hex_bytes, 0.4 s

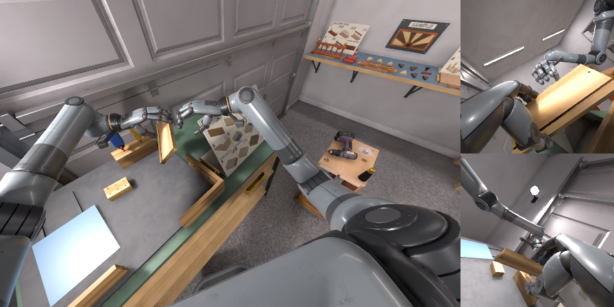R -147 353 433, -62 78 -9, -79 -62 -2, 44, tips 17 16 124, 26 77 125, 6 77 124, -15 78 121. L -271 393 477, 66 71 24, -67 71 -23, 78, tips 17 -3 124, 28 -98 125, 6 -98 125, -17 -98 121. Base. Camera 636, 0 75 66, 100 0 0

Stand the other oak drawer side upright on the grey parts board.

84697597568C9434BF8AA8008008008008008008008008008008008007F77F180281E7FE80A561800800800800800800800800800800800800800800800
